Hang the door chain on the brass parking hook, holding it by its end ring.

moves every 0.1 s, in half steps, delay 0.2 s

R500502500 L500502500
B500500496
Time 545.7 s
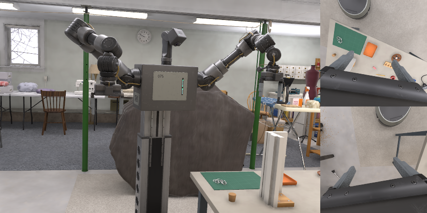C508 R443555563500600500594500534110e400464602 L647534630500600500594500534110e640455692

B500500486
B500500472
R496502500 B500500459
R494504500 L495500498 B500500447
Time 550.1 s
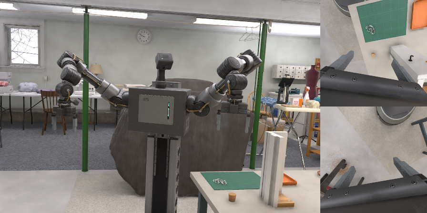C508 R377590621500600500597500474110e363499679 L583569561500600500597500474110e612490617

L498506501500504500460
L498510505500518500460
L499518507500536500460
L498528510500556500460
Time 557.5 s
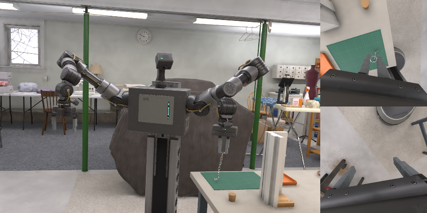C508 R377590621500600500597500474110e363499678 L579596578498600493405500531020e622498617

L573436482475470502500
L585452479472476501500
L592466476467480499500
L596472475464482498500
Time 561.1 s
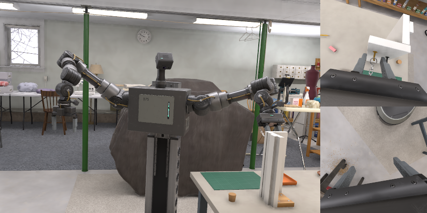C508 R377590621500600500597500474110e363499678 L631576557511577437402500483040e652524654

L497482519
L497478523
L496476528
L495474535
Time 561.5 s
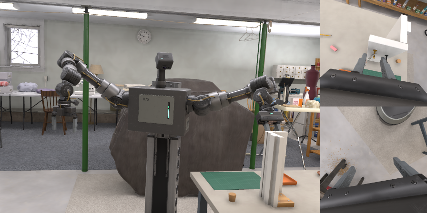C508 R377590621500600500597500474110e363499678 L631574559511577437401500483040e652523656

L493470544
L491466551
L490462554
L492468547
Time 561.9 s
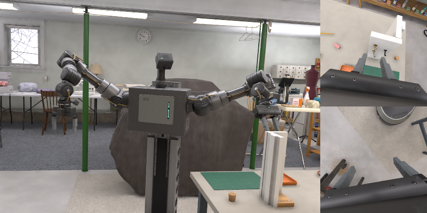C508 R377590621500600500597500474110e363499678 L630568567512576437402500483040e651519663

L494478533
L498492516
hold
hold
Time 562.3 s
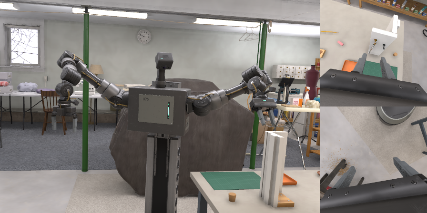C508 R377590621500600500597500474110e363499678 L628561576512576436402500483040e649515672

hold
hold
hold
hold
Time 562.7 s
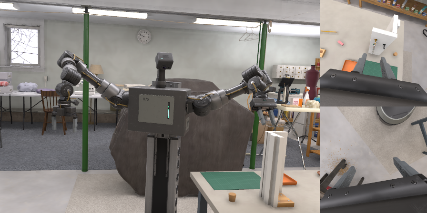C508 R377590621500600500597500474110e363499678 L628561576511577437402500483040e649514673

L500502500
hold
hold
hold
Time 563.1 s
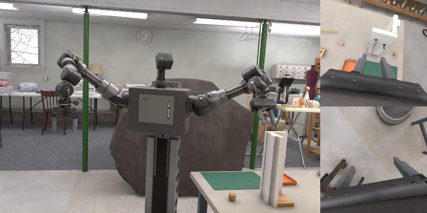C508 R377590621500600500597500474110e363499678 L628561576511577437402500483040e649514673

hold
hold
hold
hold
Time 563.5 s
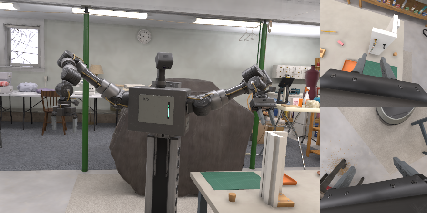C508 R377590621500600500597500474110e363499678 L628561576511577437402500483040e649514673

hold
hold
hold
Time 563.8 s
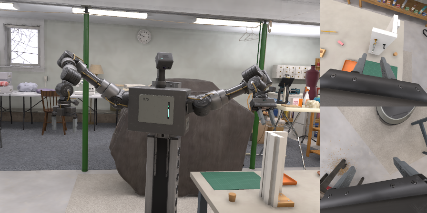C508 R377590621500600500597500474110e363499678 L628561576511577437402500483040e649514673

hold
hold
hold
hold
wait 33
done
